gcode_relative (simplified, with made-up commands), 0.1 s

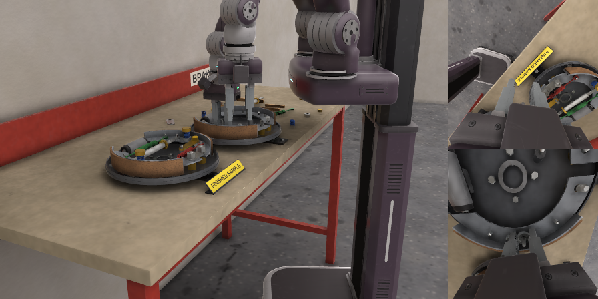R 350 125 918, 0 0 -100, -95 30 0, 23. L 292 384 1013, 1 0 -100, 99 13 1, 32. Base. Camera 256 1376 1269, 7 -94 -32, -100 -6 -2

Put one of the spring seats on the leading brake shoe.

T1 G91 G1 X0.0 Y0.0 Z-2.1 A0.0 B0.0 C0.0 S0.0
